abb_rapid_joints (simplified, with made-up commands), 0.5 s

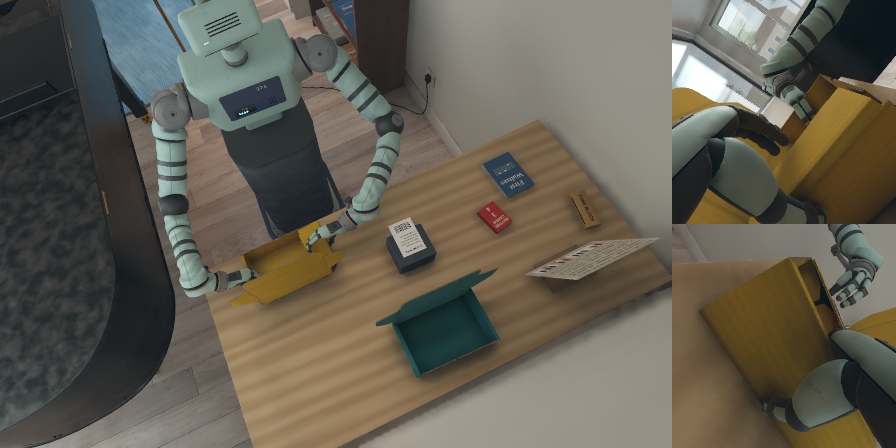R joints 39 32 -7 71 113 -99 -62, 552 -221 18, 25 23 -94, -10 97 21, 5, tips 13 31 103, 17 48 104, 3 49 104. L joints 52 37 -45 82 125 -50 -59, 537 18 78, 17 -50 -85, -3 86 -51, 63, tips 12 -1 105, 18 -77 105, 3 -77 105. Torso joints 222. Base. Camera 1002 30 1250, -40 5 -92, 36 93 -11
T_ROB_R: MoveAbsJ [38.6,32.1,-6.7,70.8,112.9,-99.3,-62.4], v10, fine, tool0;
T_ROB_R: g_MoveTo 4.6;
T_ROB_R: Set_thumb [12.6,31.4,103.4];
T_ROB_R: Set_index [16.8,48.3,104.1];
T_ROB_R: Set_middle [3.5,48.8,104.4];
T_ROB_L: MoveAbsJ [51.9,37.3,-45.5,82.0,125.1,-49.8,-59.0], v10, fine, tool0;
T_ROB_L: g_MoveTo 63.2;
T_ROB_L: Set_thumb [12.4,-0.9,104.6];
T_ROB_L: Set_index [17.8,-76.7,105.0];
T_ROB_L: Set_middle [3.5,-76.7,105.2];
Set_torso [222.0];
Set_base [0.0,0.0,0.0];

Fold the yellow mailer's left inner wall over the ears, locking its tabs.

T_ROB_R: MoveAbsJ [38.2,31.5,-6.4,70.3,112.0,-98.7,-64.0], v10, fine, tool0;
T_ROB_R: g_MoveTo 0.0;
T_ROB_R: Set_thumb [14.6,46.7,97.6];
T_ROB_R: Set_index [17.0,41.4,101.1];
T_ROB_R: Set_middle [3.5,44.8,102.4];
T_ROB_L: MoveAbsJ [64.6,38.1,-61.6,83.1,107.3,-45.7,-31.6], v150, fine, tool0;
T_ROB_L: g_MoveTo 50.4;
T_ROB_L: Set_thumb [13.3,-0.8,104.6];
T_ROB_L: Set_index [17.8,-61.6,105.1];
T_ROB_L: Set_middle [3.5,-63.1,105.3];
